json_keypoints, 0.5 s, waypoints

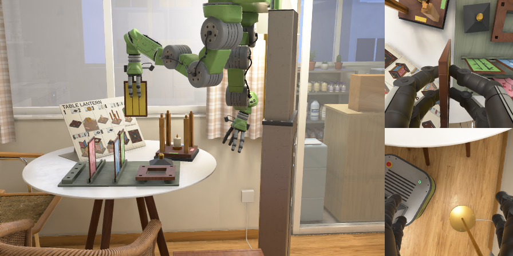R 158 -364 767, 30 18 -94, 52 -86 0, 126, tips 18 -74 147, 18 74 147, -18 74 147, -18 -74 147. L 552 -71 1055, 0 1 -100, -32 95 1, 0, tips 18 5 145, 18 -9 146, -18 -8 146, -18 6 145. Base. Camera -265 1619 1295, 30 -93 -21, -95 -30 0
{"right": {"points": [122.2, -384.9, 879.7, 120.1, -301.1, 767.0, 195.6, -426.1, 767.2], "thumb": [18.4, -73.9, 146.7], "index": [18.4, 73.7, 146.7], "middle": [-18.4, 73.7, 146.7], "ring": [-18.4, -73.7, 146.7]}, "left": {"points": [552.1, -71.8, 1174.8, 549.2, -61.4, 1054.8, 555.5, -80.4, 1054.7], "thumb": [18.5, 5.3, 145.2], "index": [18.4, -8.7, 145.7], "middle": [-18.4, -8.1, 146.0], "ring": [-18.4, 6.0, 145.4]}, "base": [0.0, 0.0, 0.000]}

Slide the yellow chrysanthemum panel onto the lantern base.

{"right": {"points": [122.2, -384.9, 879.6, 120.1, -301.1, 766.9, 195.6, -426.1, 767.1], "middle": [-18.4, 73.6, 146.7], "ring": [-18.4, -73.6, 146.7]}, "left": {"points": [513.6, -135.4, 1186.2, 505.3, -129.2, 1066.3, 521.3, -141.3, 1066.2], "thumb": [18.4, -21.1, 127.4], "index": [18.4, 31.6, 116.3], "middle": [-18.4, 32.8, 115.1], "ring": [-18.4, -33.0, 115.4]}}
